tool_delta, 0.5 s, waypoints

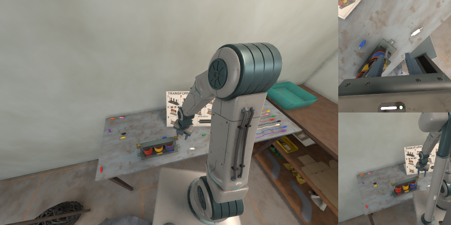R 83 646 368, -1 100 0, 85 1 -52, 48. Base. Head 6 49. Camera 811, 0 75 66, 100 0 0

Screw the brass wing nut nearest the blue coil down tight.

R459508500499501492499 B500500500 E501500
